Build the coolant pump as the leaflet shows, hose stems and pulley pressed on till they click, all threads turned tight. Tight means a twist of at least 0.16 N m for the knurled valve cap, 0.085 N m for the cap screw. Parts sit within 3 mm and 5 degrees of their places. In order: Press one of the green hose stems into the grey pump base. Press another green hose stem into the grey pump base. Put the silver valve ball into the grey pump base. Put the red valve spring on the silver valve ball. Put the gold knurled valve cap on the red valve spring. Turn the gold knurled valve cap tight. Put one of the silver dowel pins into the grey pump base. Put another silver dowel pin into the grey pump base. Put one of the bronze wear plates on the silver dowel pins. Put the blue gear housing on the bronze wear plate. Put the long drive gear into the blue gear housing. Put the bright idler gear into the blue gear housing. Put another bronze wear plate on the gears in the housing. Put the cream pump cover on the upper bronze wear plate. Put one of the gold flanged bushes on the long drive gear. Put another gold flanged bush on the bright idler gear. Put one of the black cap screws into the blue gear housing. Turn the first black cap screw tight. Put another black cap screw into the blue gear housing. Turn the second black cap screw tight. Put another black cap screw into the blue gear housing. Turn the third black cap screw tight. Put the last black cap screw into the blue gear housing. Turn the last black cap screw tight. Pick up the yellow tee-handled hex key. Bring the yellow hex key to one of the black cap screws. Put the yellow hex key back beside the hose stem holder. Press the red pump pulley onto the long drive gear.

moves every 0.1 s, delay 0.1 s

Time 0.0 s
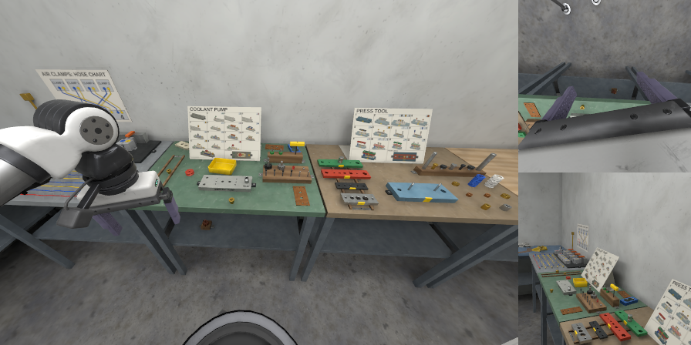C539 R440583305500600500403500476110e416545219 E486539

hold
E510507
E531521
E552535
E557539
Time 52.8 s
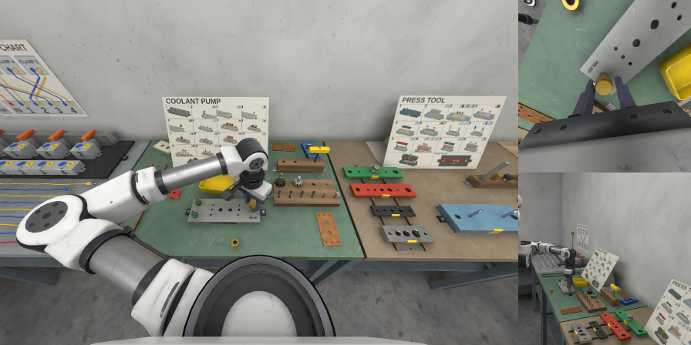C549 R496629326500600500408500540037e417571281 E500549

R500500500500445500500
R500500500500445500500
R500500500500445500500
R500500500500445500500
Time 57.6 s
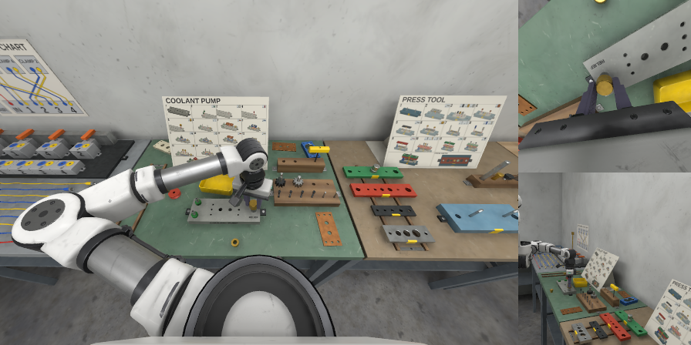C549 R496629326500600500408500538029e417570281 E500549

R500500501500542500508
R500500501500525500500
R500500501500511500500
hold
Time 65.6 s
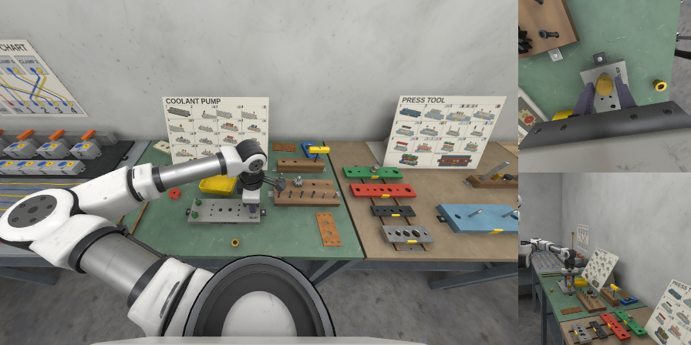C549 R496630326501600500518500402037e417564280 E500549

R501500500500440500500
R500500500500440500500
R500500501500441500500
R500500500500441500500
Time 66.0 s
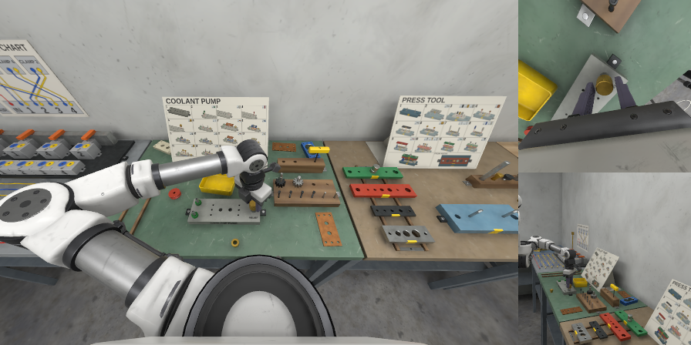C549 R496630326501600500587500451037e418560280 E500549

R500500500500440500500
R500500500500440500500
R500499500500441500500
R500499500500441500500
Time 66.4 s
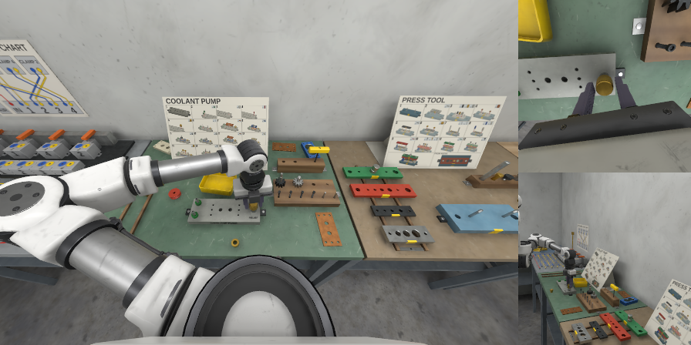C549 R496630326500600500596500527037e419557280 E500549

R500500500500440500500
R500500501500443500463e503492500
R500500500500459500500
R500500500500480500500
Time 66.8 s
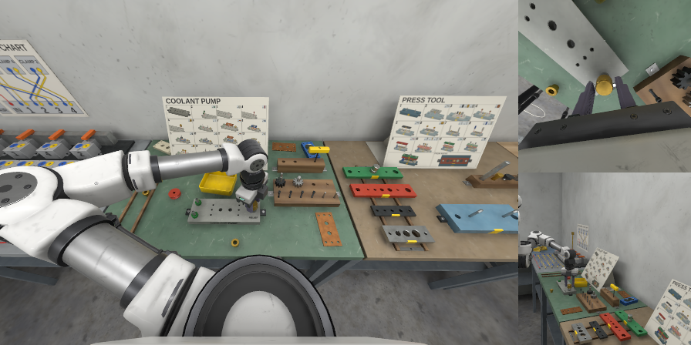C549 R496630326500600500541500591037e420552280 E500549

R500500500500514500500
R501500501500543500500
R501500500500557500500
R501500500500560500500
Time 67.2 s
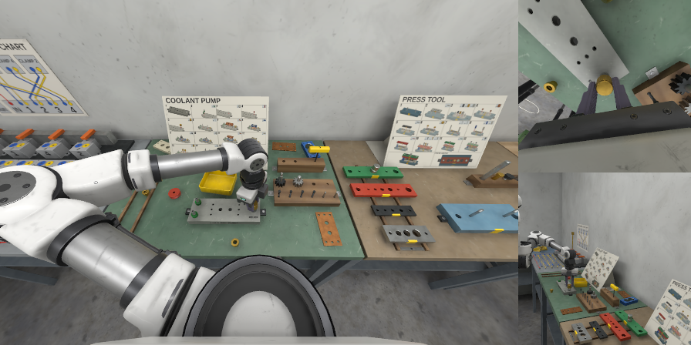C549 R496629326500600500552500585028e420552280 E500549

R500500500500560500500e496515500
R500500500500560500500
R500500500500560500500
R500500500500560500500
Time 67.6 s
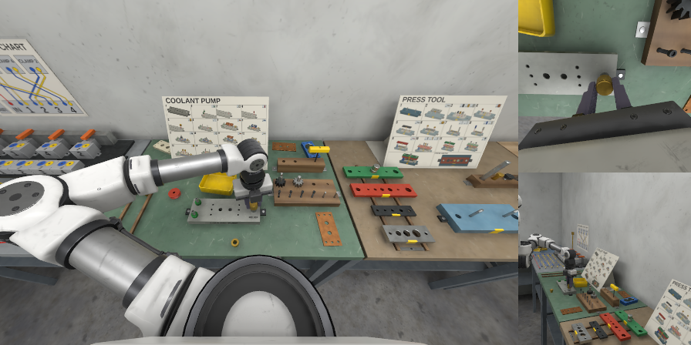C549 R496630326500600500599500513028e418558280 E500549

R500500500500560500500
R500500500500560500500
R500500500500559500500e498511500
R500500500500559500500
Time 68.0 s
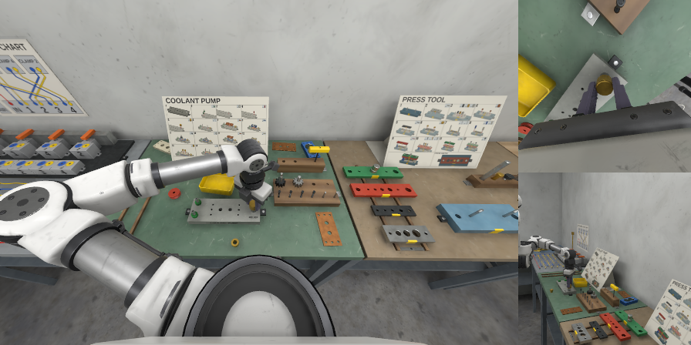C549 R496630326500600500564500423028e417563280 E500549

R500500500500560500500
R499500500500560500500
R499500500500560500500
R499500500500560500500
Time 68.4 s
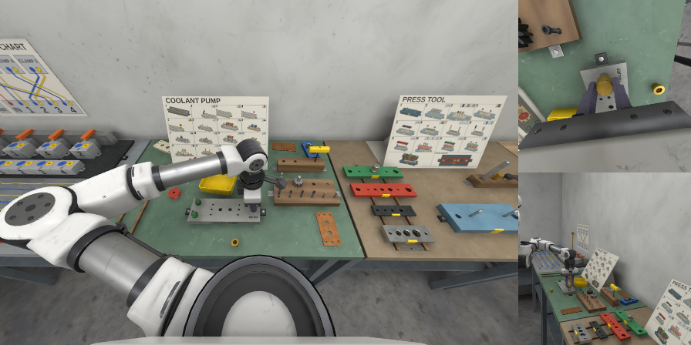C549 R496630326501600500481500402028e417566280 E500549

R499500500500559500500e500510501
R499500501500559500500
R499500501500560500500
R500500501500561500500
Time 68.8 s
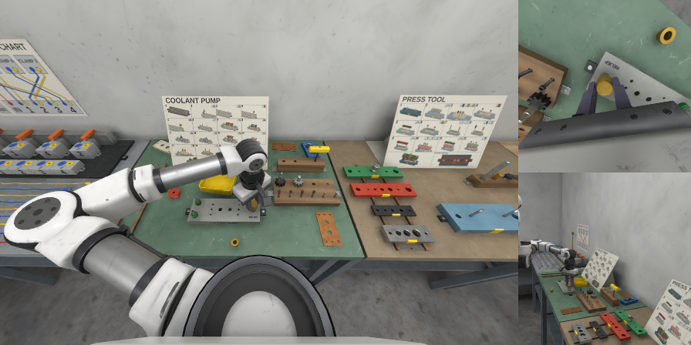C549 R496629326501600500412500452029e417569281 E500549

R500500499500562500500
R500500499500557500500
R500500500500537500500
hold
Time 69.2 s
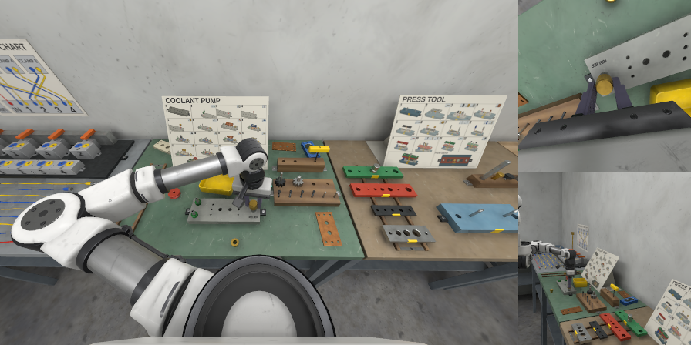C549 R496629326500600500403500525030e417570281 E500549

R499500500
hold
R499500500500504500500
R499500500500525500500
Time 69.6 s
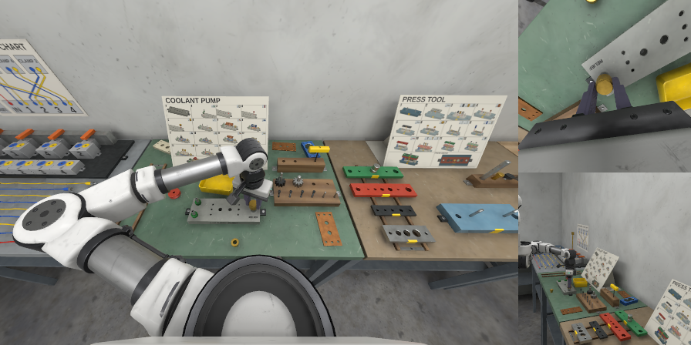C549 R496629326500600500407501537028e417571281 E500549

R499500500500543500500
R499500500500534500500
R499500500501514500500
hold
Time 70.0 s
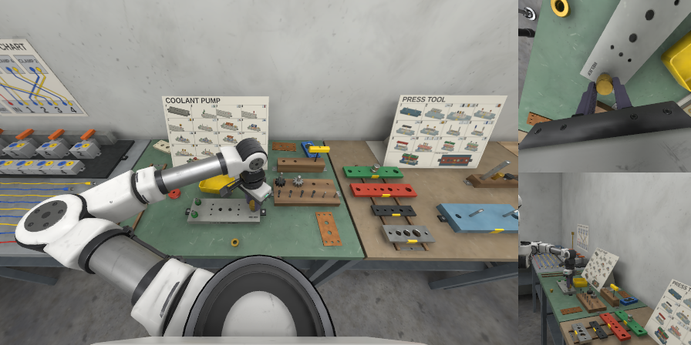C549 R496629326501600499430501571029e417571281 E500549

R499500500500501501500
hold
hold
R499500500500500500510
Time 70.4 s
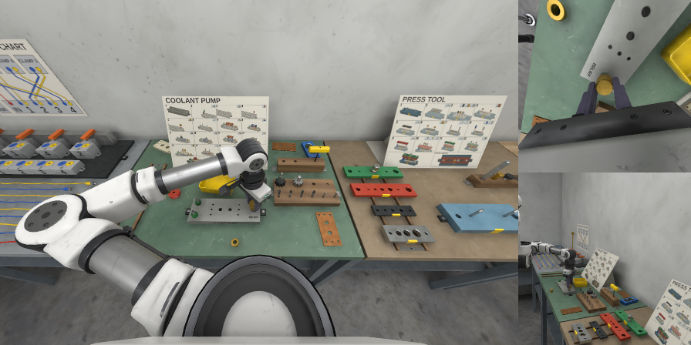C549 R496629326500600500432500574029e417571281 E500549

R499500500500500500509
hold
hold
R500500500500496500500e501502501
R500500500500478500500e500502500
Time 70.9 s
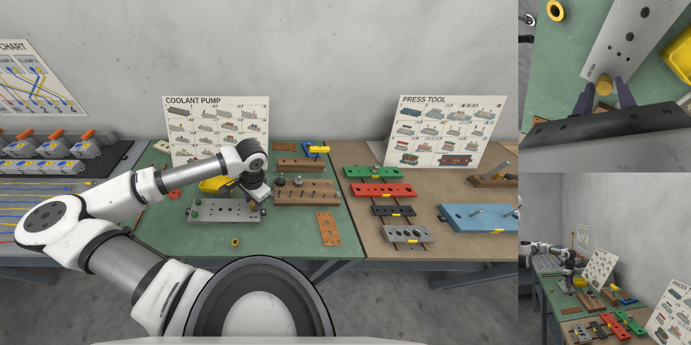C549 R496629326500600500432500573038e417572281 E500549

R500500500500460500500
R500500500500451500500
R500500500500451500463
R500500500500463500500
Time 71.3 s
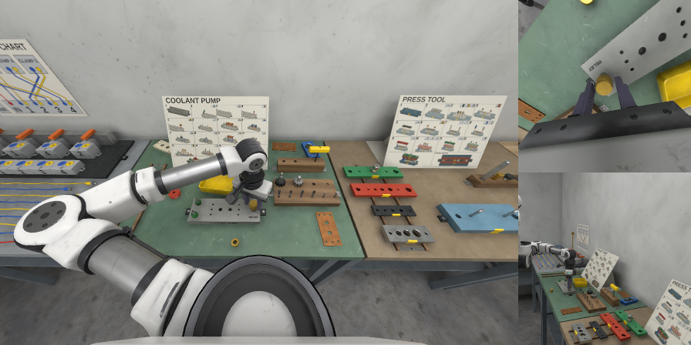C549 R496629326501600500405501532038e417571281 E500549

R500500501500482500500
R500500501500514500500
R500500501500538500500
R500500500500532500500
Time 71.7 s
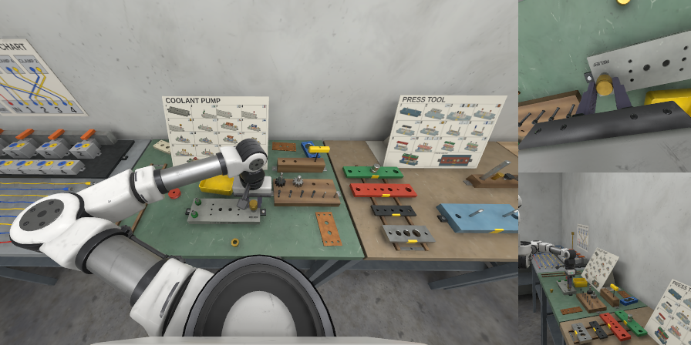C549 R496629326501600500402501518029e417570281 E500549

hold
hold
hold
R499500500500501500513
hold
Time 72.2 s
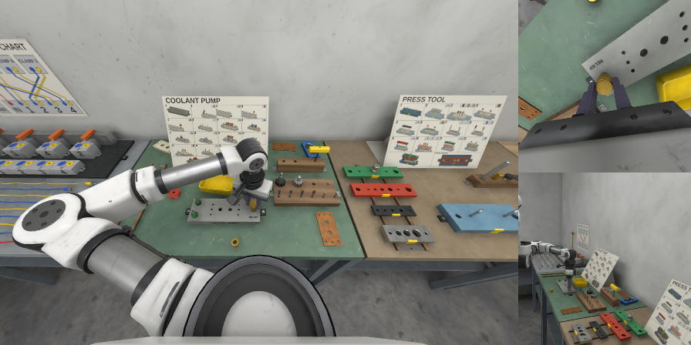C549 R496629326501600500407501536028e417571281 E500549

hold
R500500500500501500500
R500493499
R500480499
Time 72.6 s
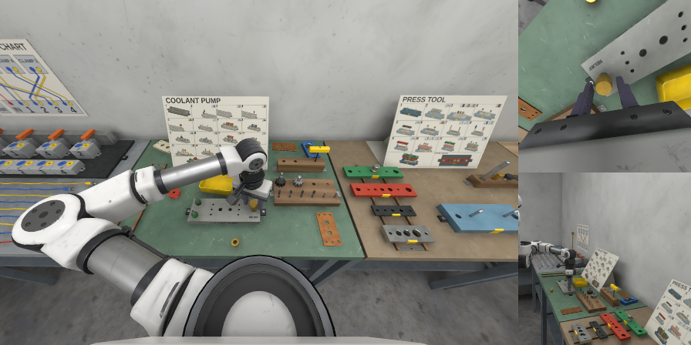C549 R496629326501600500407501537041e417571281 E500549

R510474502500498500481
R527477506500493500500
R544485509500490500500
R555492511500488500500
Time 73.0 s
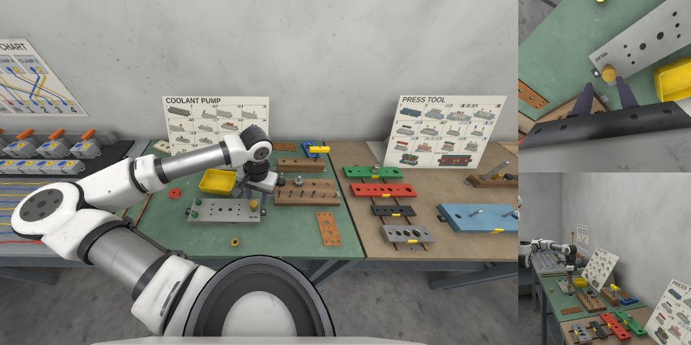C549 R504619328500600500405500531029e423563292 E500549

R560497512500487500500
R561501512500487500500
R560503512500487500500
R560505512500487499500
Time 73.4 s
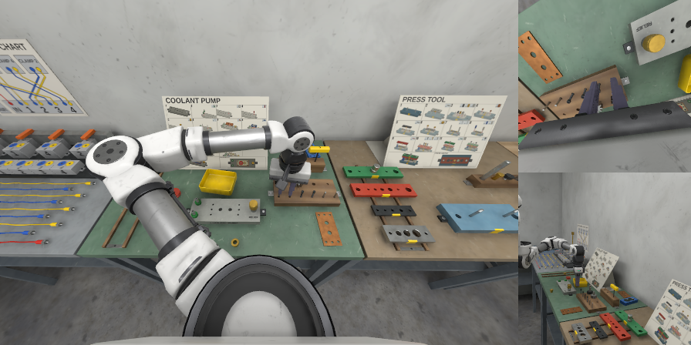C549 R529619333500600500401500512022e443558315 E500549

R559507512500487499500
R556509511500487499500
R547511509500488500500
R534513507501490500500
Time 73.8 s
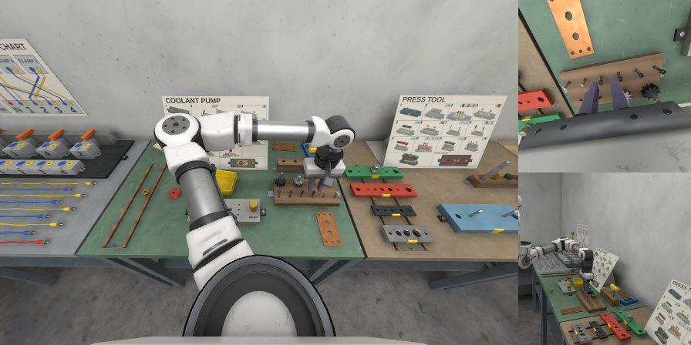C549 R554622337500600499400500493022e466558329 E500549

R520511505501493499500
hold
hold
R499500500500500500500
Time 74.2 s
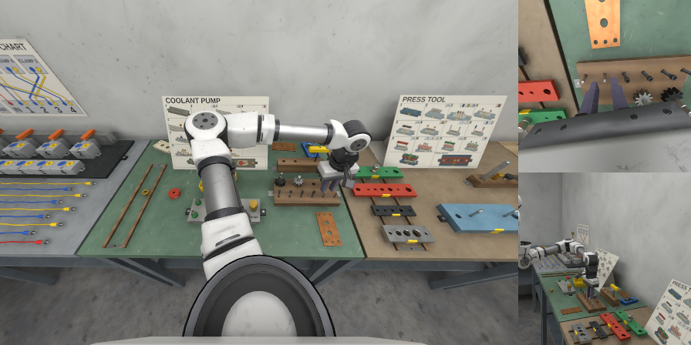C549 R561625339501600500401500484022e470560331 E500549

R500500500
hold
R500502500
R500506500
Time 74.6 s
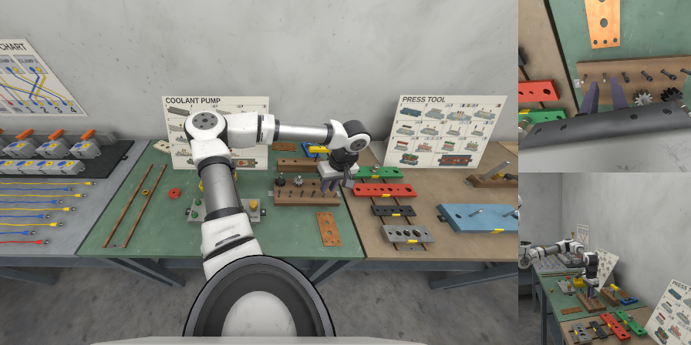C549 R561625339500600500401500484022e471560331 E500549

R500511500
R500515500
R500516500
R500512500
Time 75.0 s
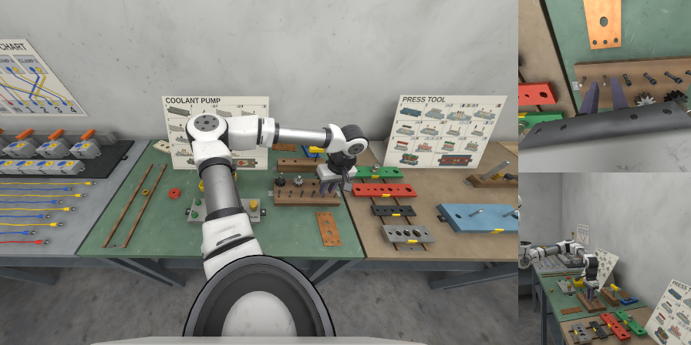C549 R561630339500600499401500484022e471563331 E500549

R500507500
hold
hold
R500500500500500500478
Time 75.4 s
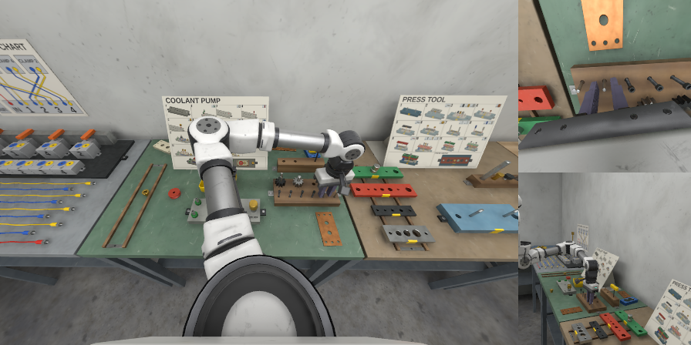C549 R561633339500600499401500484022e471563332 E500549

hold
hold
hold
hold
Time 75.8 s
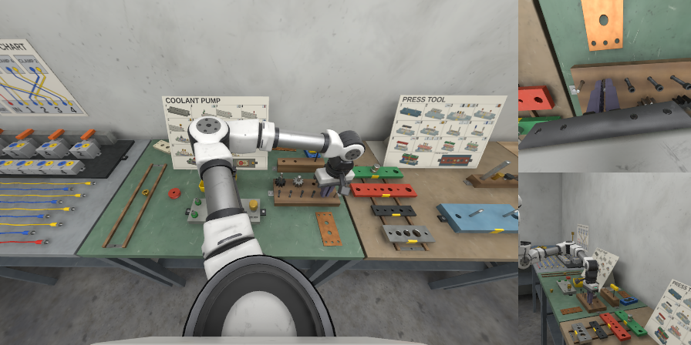C549 R561633339500600499401500484005e471563332 E500549

hold
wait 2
R500485500
R498469500500499500500
R490460499500497500500
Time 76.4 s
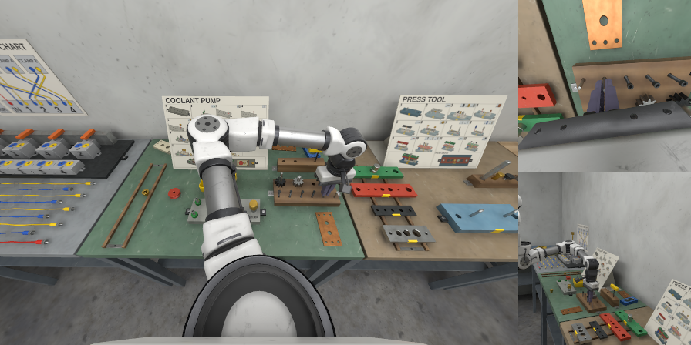C549 R561627339501600500401500484005e470560331 E500549

R479459497500494500500
R462466495500492500500
R447475493500491500500e450492472
R439485493499491500500
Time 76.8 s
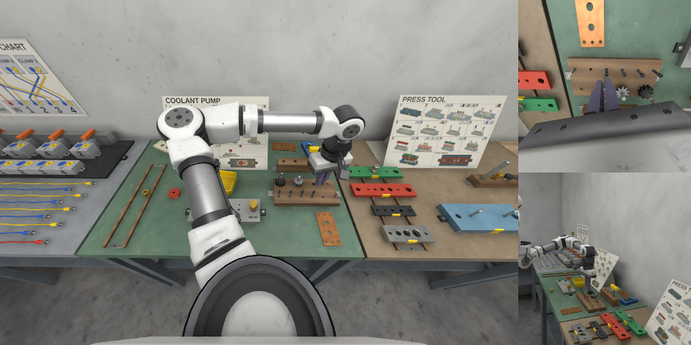C549 R546612337501600500404501473005e455553322 E500549

R436493492499491500500
R435499492500491501500
R435502492500491501500
R436506492499491500500
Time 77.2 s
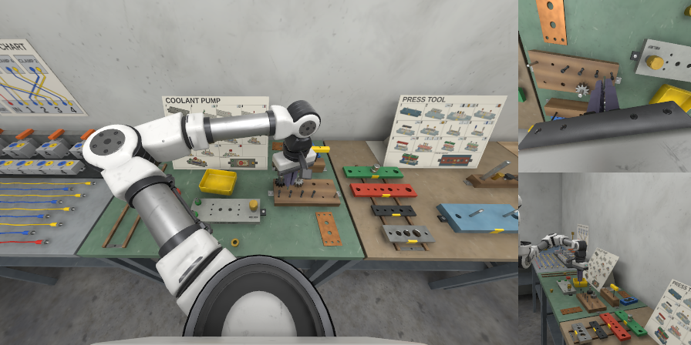C549 R518610334501600500408501461005e432555302 E500549

R436508492499491500500
R437510492500491501500
R437511492500491501500
R437513492500491501500
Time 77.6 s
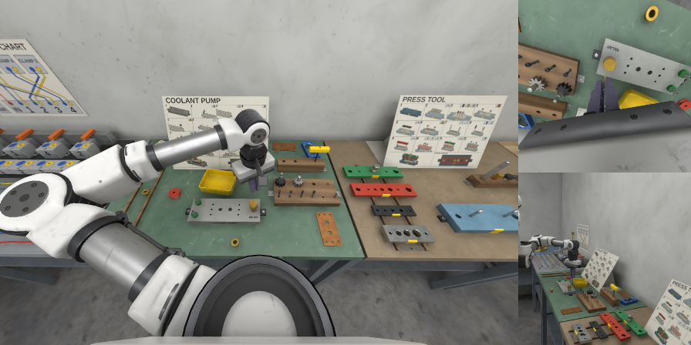C549 R494614331501600500413501450005e419559283 E500549

R438515493500491500500
R442518493500491500500
R447519493500491501500
R460519495499492501500
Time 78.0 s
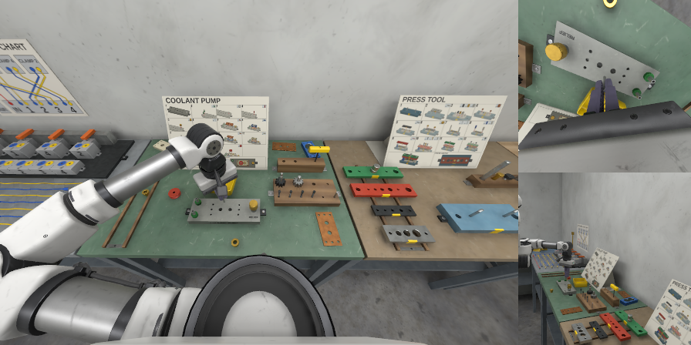C549 R465622328501600500422501437005e411568254 E500549

R474517497499494501500
R488511499500497501500
hold
hold
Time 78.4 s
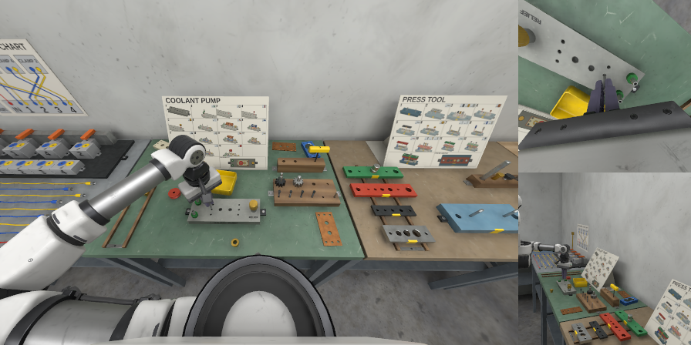C549 R458627327500600500426500433005e410570249 E500549

hold
hold
R500503500
R499506500500500499500
R500509500
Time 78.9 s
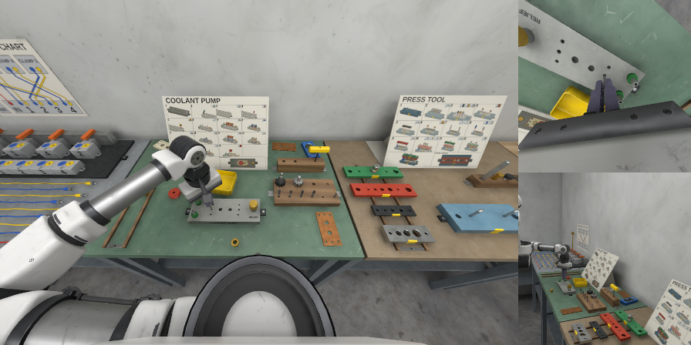C549 R458628327500600500426500433005e410570249 E500549

R500510500
R500509500
R500507500
R500504500
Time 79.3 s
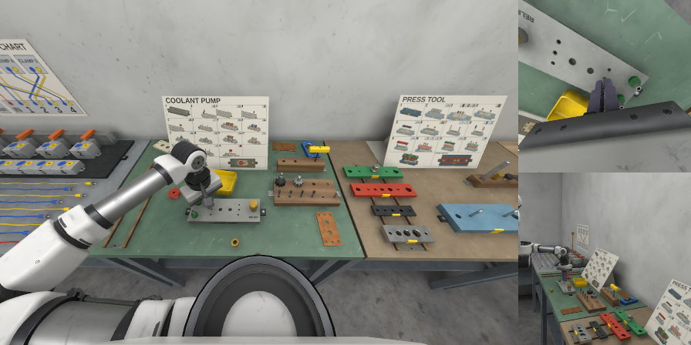C549 R458631327501600500426501433005e410572249 E500549

R500502500
hold
hold
R500500500500500500513
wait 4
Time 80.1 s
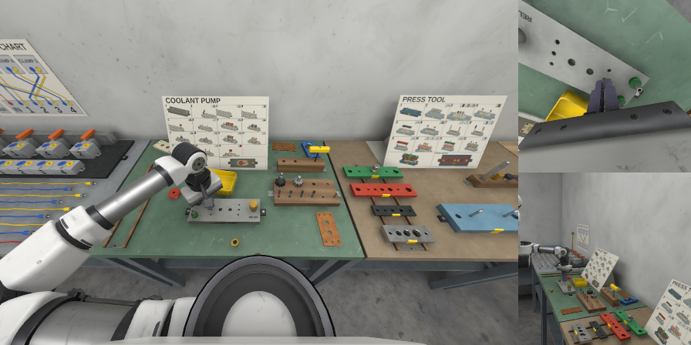C549 R458632327501600500426501433015e410573249 E500549

hold
R500492500
R500476500
R510469501500499500504
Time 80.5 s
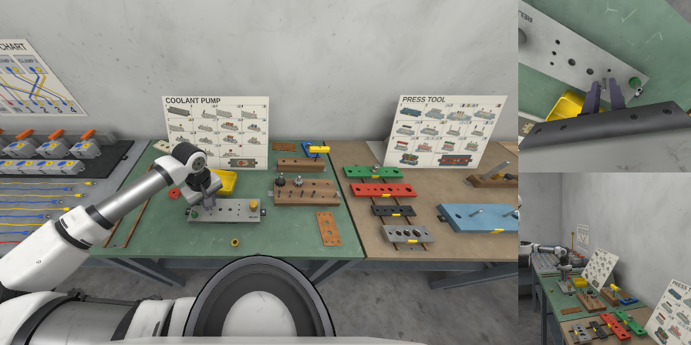C549 R458631327501600500426501433018e410572249 E500549

R529474503
R547483506500499500500
R559489507500498500500
R564493507500498500500
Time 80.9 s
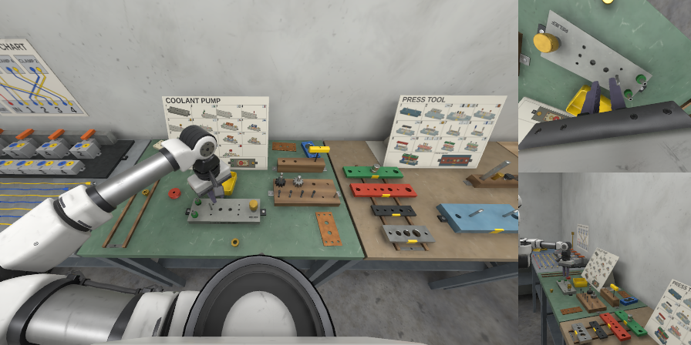C549 R470620328501600500427501432018e411565258 E500549

R566496507500498500500
R566498507
R566499507500498500500
R566500508
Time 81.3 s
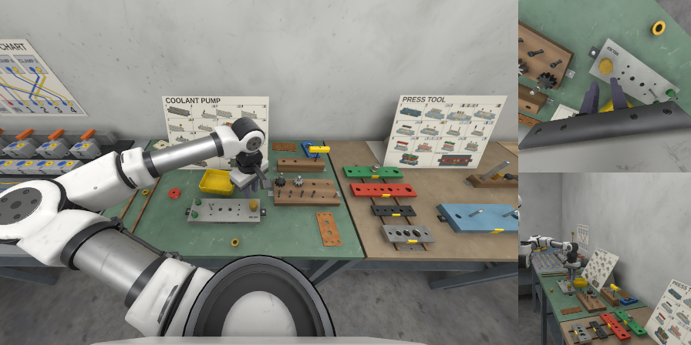C549 R498618331500600500429500430022e420559284 E500549

R566501508500498499500
R565502507500498499500
R565503507500498499500
R565504507501498499500
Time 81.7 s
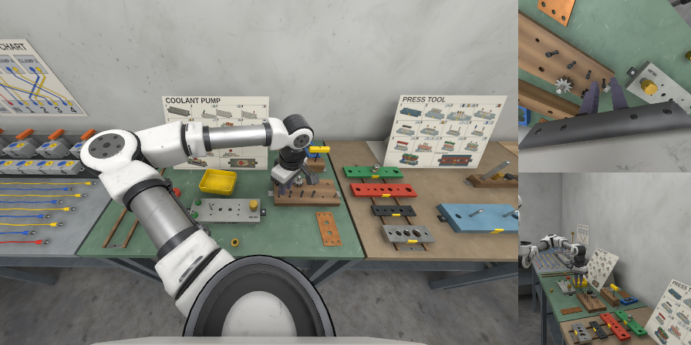C549 R526618334500600500431500428022e438556310 E500549

R565505508
R564506508500498500500
R561508507500498500500
R551511506501498499500
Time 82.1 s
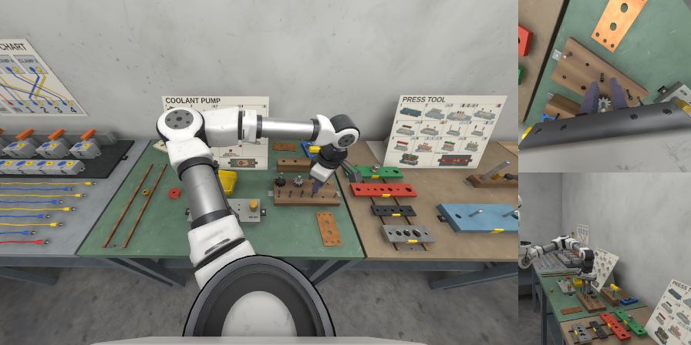C549 R558621337500600499433499425022e470555330 E500549

R537512505
R521510503
R509505502
R502501501500500500500
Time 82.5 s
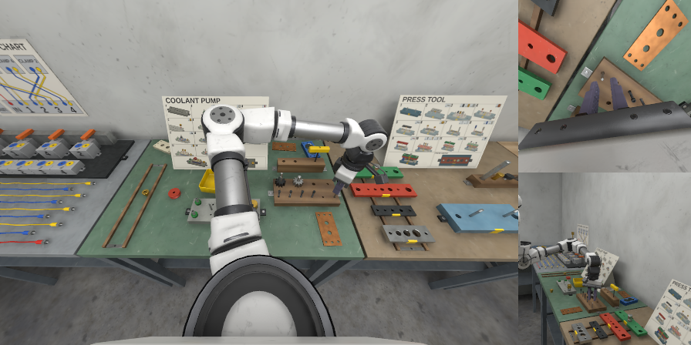C549 R571625339501600500434500425022e480557333 E500549

hold
R499500500
hold
hold
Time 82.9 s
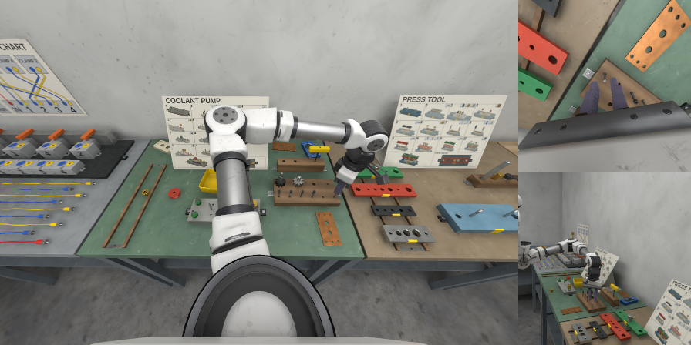C549 R572625339501600500434500425022e481558333 E500549

hold
R499500500
hold
hold
hold
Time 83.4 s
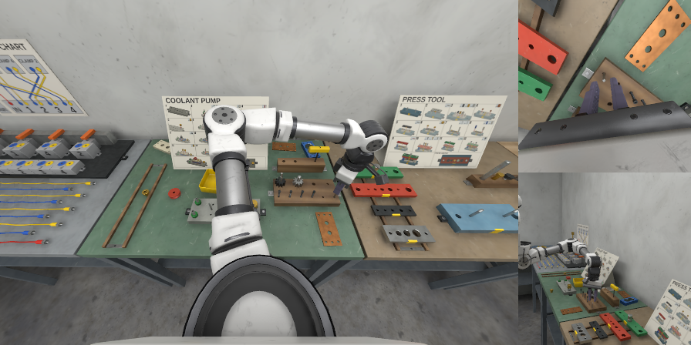C549 R572625339501600500434500425022e481558333 E500549

R501504500
R501509500
R500514500
R500516500500499500500
R500514500
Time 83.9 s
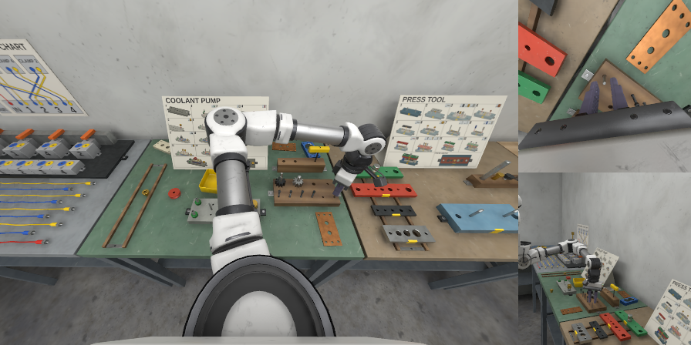C549 R572629339501600500435500424022e481560334 E500549

R500510500
R500505500
hold
hold
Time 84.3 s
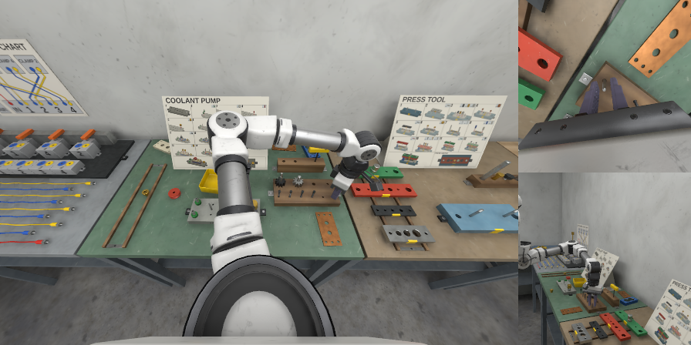C549 R572633339501600500435500424022e481562334 E500549

R500500500500500500478
hold
hold
hold
hold
